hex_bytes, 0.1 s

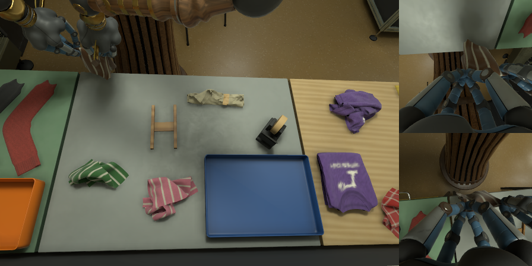R -426 647 583, 20 94 27, 69 6 -72, 4, tips 0 -11 180, 11 -2 180, -1 13 183, -10 2 184. L -306 646 583, -19 94 27, -70 7 -72, 1, tips 0 12 179, 8 1 180, -1 -9 181, -12 -1 180. Base. Camera 800, 6 93 37, 100 -7 0

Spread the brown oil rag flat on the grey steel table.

800800800800800800FFF800800800800800800800800800800800800800800800800800800FFF800800800800800800800800800800800800800800800
